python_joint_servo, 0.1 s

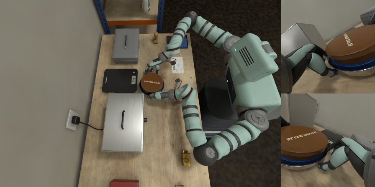R joints 97 69 -63 115 -141 61 -108, 621 -81 28, 17 50 -85, 98 1 20, 32, tips 13 8 104, 12 69 105, 6 37 62. L joints 112 58 -77 122 70 -101 144, 605 65 29, 42 -21 -88, -90 -25 -37, 32, tips 12 -9 104, 12 -70 106, 5 -37 62. Torso joints 99. Camera 635 378 832, 5 -38 -92, -100 -2 -5
right.servo_j([1.689, 1.211, -1.097, 2.006, -2.459, 1.070, -1.892])
right.gripper.move(0.032)
right.move_thumb(0.013, 0.008, 0.104)
right.move_index(0.012, 0.069, 0.105)
right.move_middle(0.006, 0.037, 0.062)
left.servo_j([1.949, 1.019, -1.352, 2.122, 1.226, -1.771, 2.507])
left.gripper.move(0.032)
left.move_thumb(0.012, -0.009, 0.104)
left.move_index(0.012, -0.070, 0.106)
left.move_middle(0.005, -0.037, 0.062)
torso.move(0.099)

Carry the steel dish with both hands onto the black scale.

right.servo_j([1.709, 1.184, -1.110, 2.005, -2.493, 1.122, -1.863])
right.gripper.move(0.031)
right.move_thumb(0.013, 0.009, 0.104)
right.move_index(0.012, 0.067, 0.105)
left.servo_j([1.964, 0.980, -1.358, 2.093, 1.262, -1.811, 2.547])
left.gripper.move(0.030)
left.move_thumb(0.012, -0.011, 0.104)
left.move_index(0.012, -0.069, 0.105)
